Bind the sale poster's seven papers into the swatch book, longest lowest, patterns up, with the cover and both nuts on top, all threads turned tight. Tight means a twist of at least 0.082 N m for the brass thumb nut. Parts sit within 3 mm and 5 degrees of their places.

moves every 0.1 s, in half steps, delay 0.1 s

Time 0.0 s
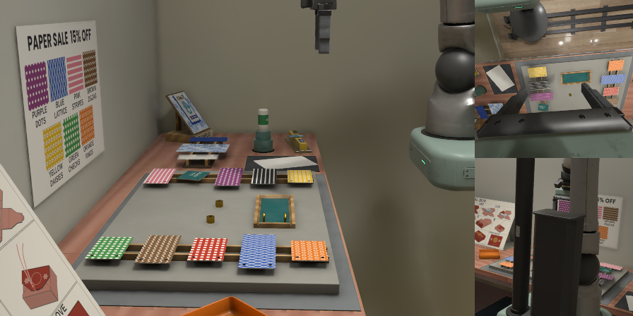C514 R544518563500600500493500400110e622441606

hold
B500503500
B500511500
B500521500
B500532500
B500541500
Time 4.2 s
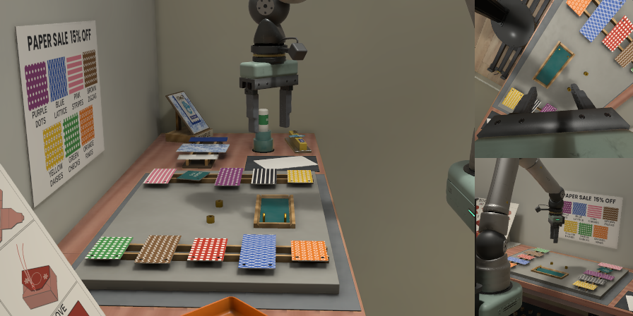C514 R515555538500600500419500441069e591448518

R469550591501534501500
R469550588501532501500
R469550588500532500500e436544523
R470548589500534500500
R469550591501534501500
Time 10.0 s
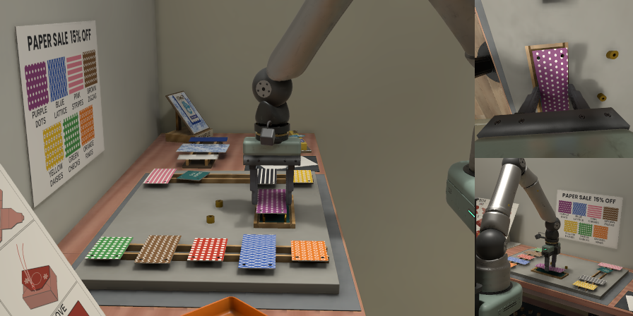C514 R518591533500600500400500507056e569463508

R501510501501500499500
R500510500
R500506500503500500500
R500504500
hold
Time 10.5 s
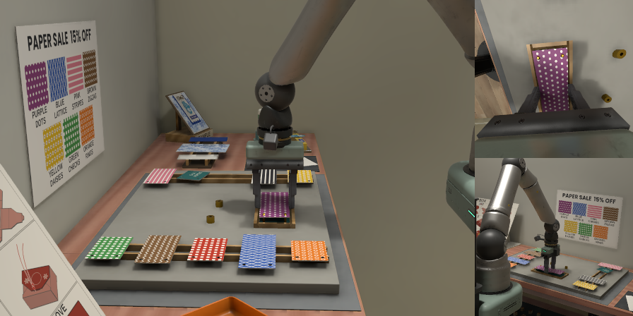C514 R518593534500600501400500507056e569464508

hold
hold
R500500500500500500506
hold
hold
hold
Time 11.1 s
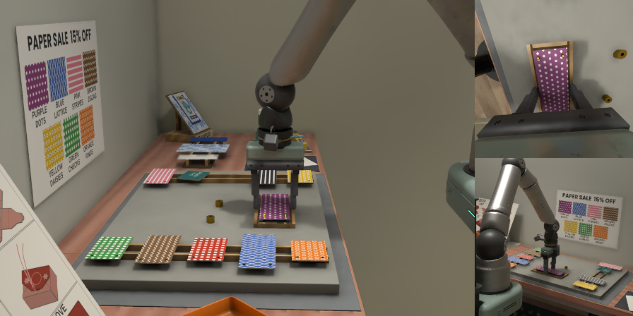C514 R518593533500600502400500507062e569464508

hold
hold
R500486500
R500472497
R495470476
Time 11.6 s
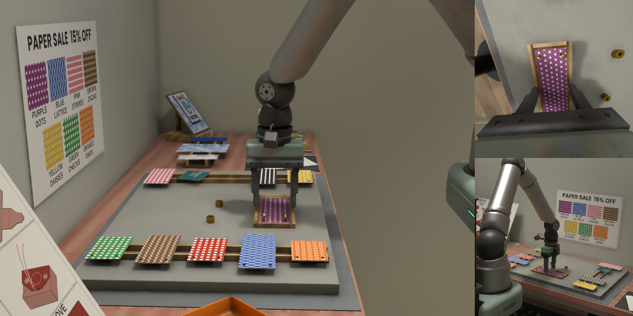C514 R518591534500600502400500507062e570463508

R489476450
R485484424
R485490410
R483496403
R481500402499500499500
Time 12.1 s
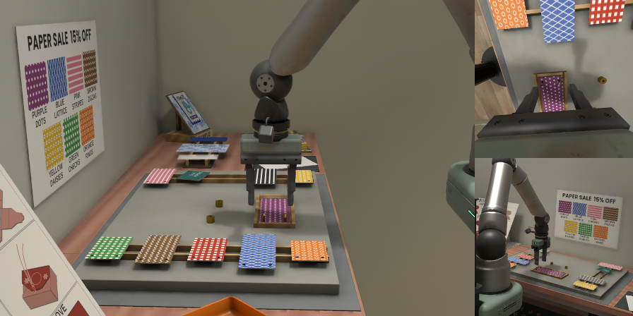C514 R515586516500600502400500507062e575462499

R480500403497500500500
R481500405
R483504403
R481508405
R485512424
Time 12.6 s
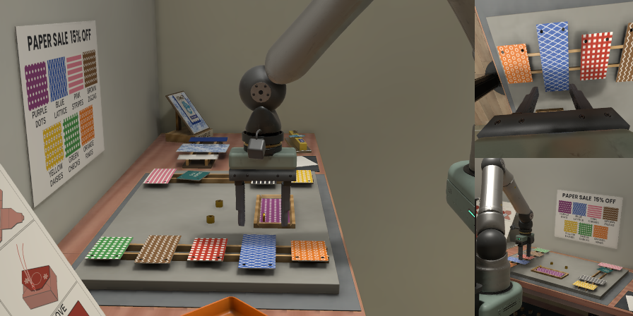C514 R510587489500600501400500507062e576466487

R489514447
R493512472
R498508490
hold
hold
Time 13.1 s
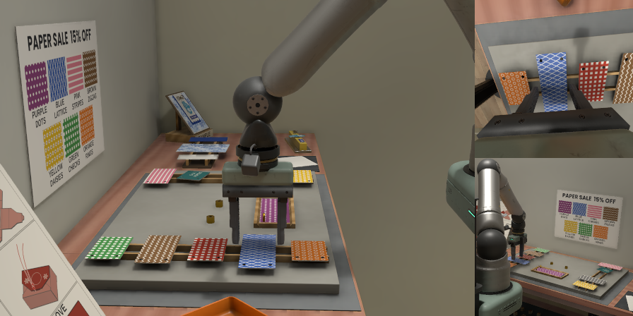C514 R508590479500600501400500507062e575471481

hold
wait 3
R500500503
hold
R500500500
hold
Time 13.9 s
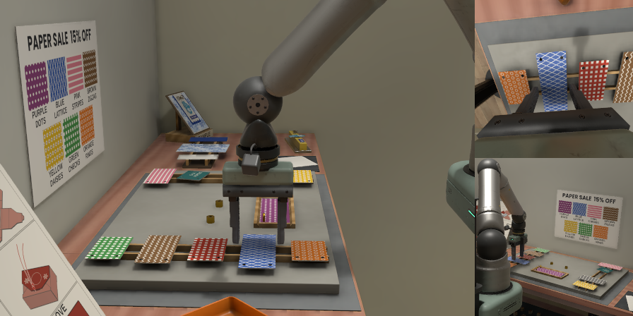C514 R508590479500600500400500507062e575471481

hold
R500512500
R500522500
R500520500
R500510500
hold
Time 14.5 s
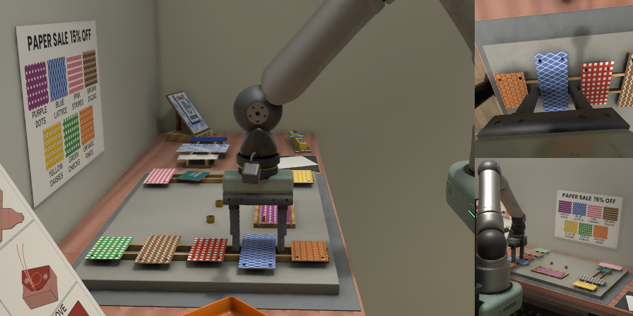C514 R508593479500600501400500507062e574472480

hold
hold
R500500500499500499497
R500500500499500499496
hold
R500500500500500500497
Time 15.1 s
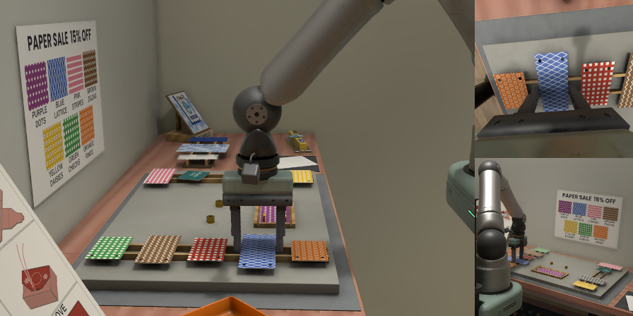C514 R508593479501600500400501507058e573473481

R500492500
R500478500
R502472513
R507474536
R511480562
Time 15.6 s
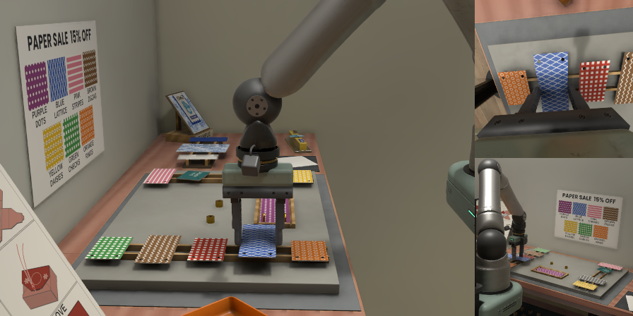C514 R508590480501600500400501507055e575470482

R515486581
R518492590
R520498594e498480538
R520500594
R517500594
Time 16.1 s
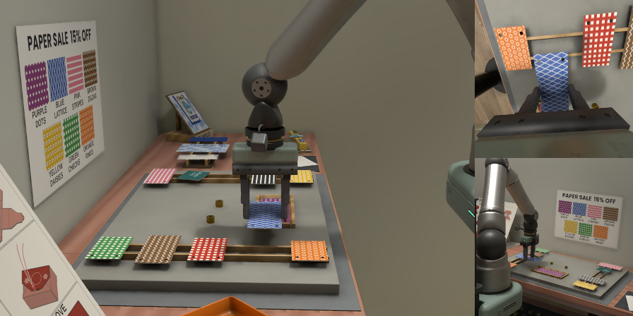C514 R512586502500600500400501507055e576464492

R519502595
R519508595
R517514583
R513518563
R507518539
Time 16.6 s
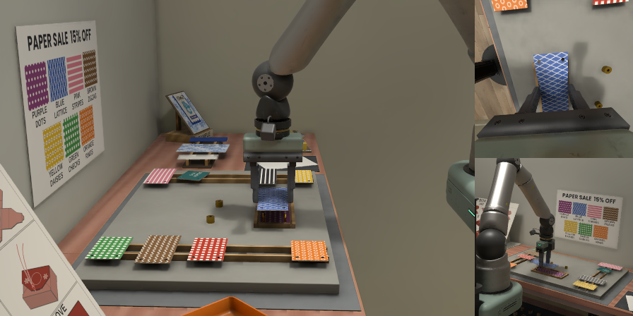C514 R517588527501600500400501507055e573461505

R502512515
R500504503
hold
R500500500
hold
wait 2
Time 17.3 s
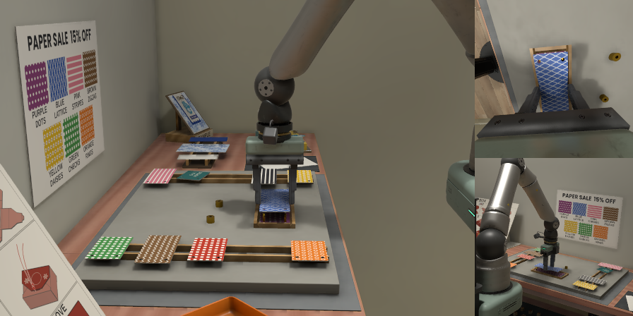C514 R518591532501600500400501507055e570462508

R500506500
R499512499
R500512500501498501500
R500510500
R500506500503500500500
R499504501
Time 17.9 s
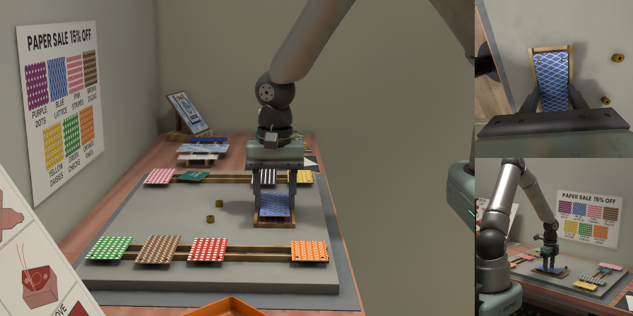C514 R518593532500600500400500506055e569463507

hold
hold
hold
R500500500500500500507
hold
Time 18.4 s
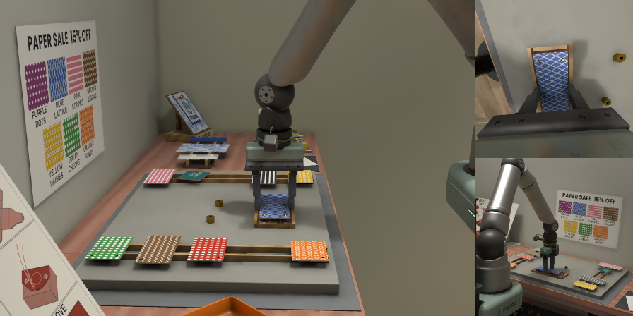C514 R518593532500600502400500507055e569464507

hold
hold
R500486500500500506500
R496472502502500510500
R481470518
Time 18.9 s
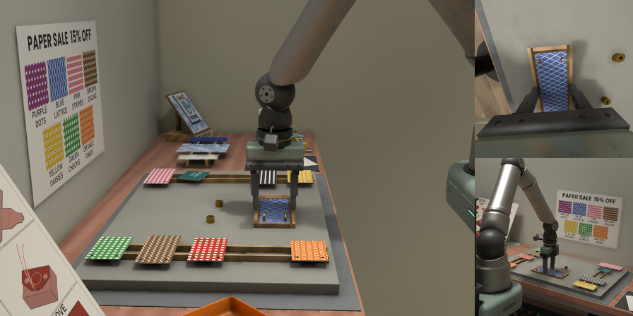C514 R518592532499600502400498507062e570463507

R461476537501500501500
R444484555503500500500
R434490564506500500500
R428496570506500500500
R428500570506500500500
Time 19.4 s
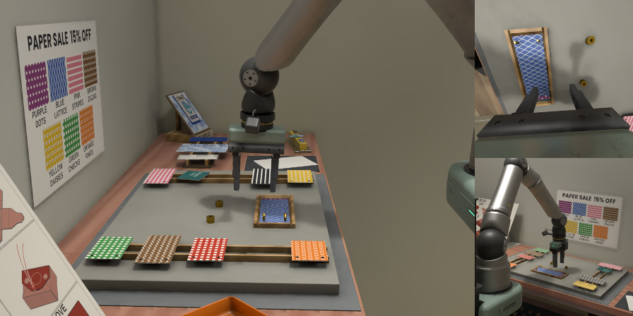C514 R506586543496600505400496506062e567465510

R430500571506502500500
R428500570506502500500
R428500570504500501500
R428500570504500501500
R428500570506500500500
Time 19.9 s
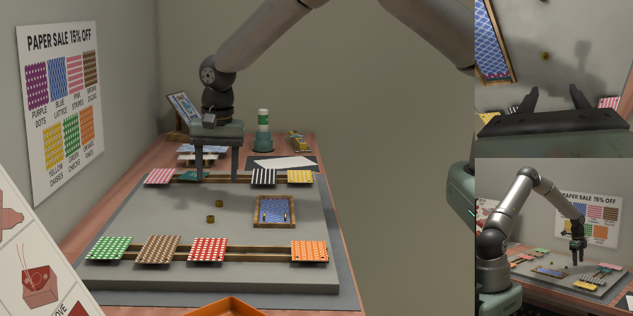C514 R487586562497600509400496507062e554478518

R428500570506500500500
R428500570506500503500
R428500570506500503500
R428504570504500501500
R431508567504500501500
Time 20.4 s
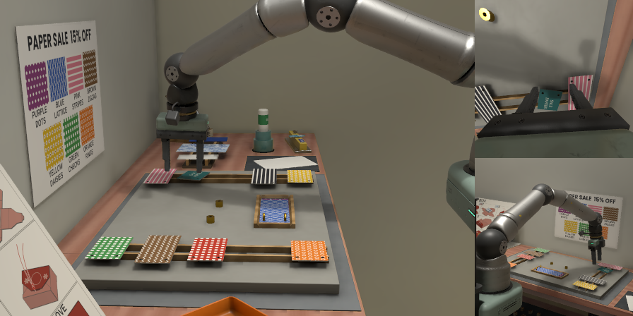C514 R467586582497599514400496507062e543497532

R442512555504500501500
R456516539504500501500
R475514521
R490506508
R496500499
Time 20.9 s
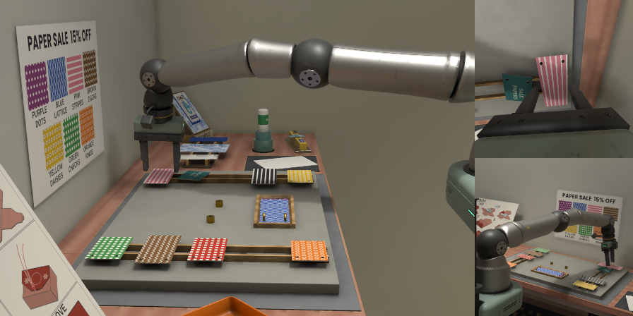C514 R454590595498598517400496507062e539524551

hold
hold
hold
R500510500
R501520499
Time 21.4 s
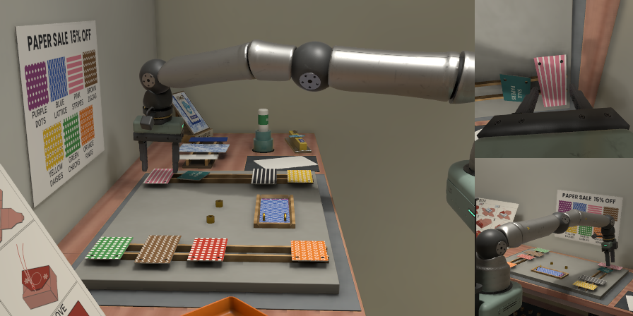C514 R454590595497598517400496507062e539525551

R501518499
R499510499
hold
hold
hold
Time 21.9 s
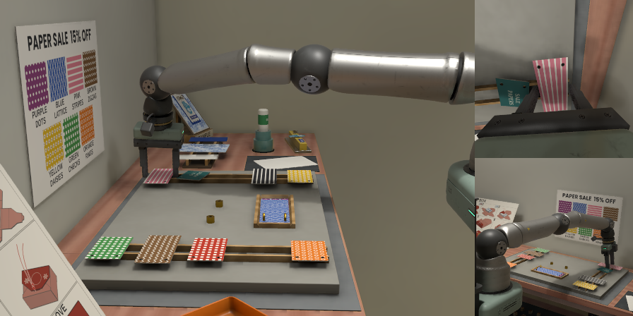C514 R454594595497598517400496507062e539526550

R500500500500500500497
R500500500500500500496
hold
R500500500500500500497
R500498500
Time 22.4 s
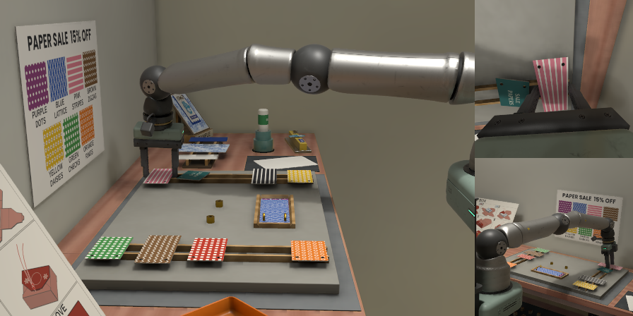C514 R454594595497598517400496507058e539526550

R500484500
R503470497
R516470485
R530476470
R545480454
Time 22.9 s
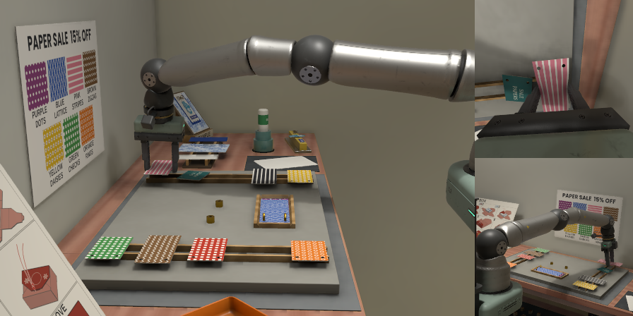C514 R455589593497598517400496507055e539519547

R560488441e519400411
R572494430
R575498427
R576500429
R575502427
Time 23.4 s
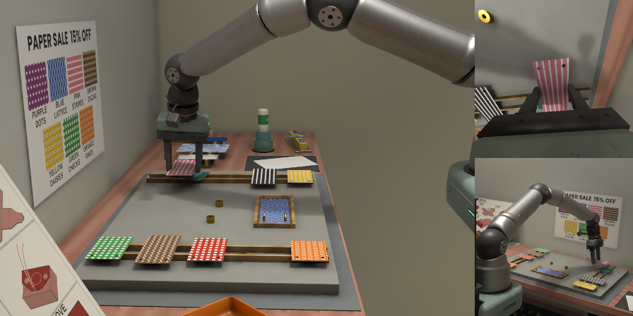C514 R471586577496598518400495507055e545492525

R573502429
R573502429
R573500429
R570500429
R570500429
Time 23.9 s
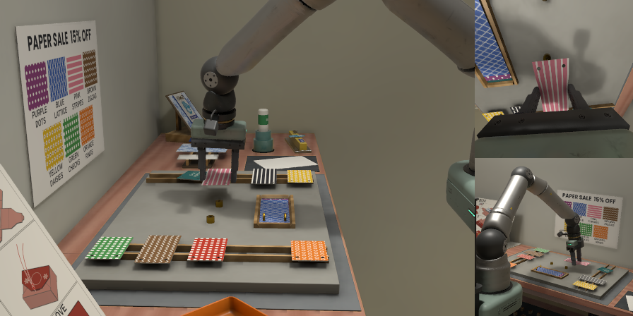C514 R491586557496598518400495507055e557476509

R572500427
R573502429
R572508430
R562516438
R546522453
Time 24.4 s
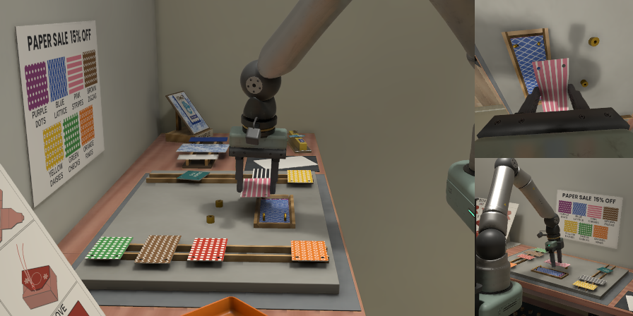C514 R511587537497598518400495507055e571465498

R528520472
R511512488
R501506499
hold
hold
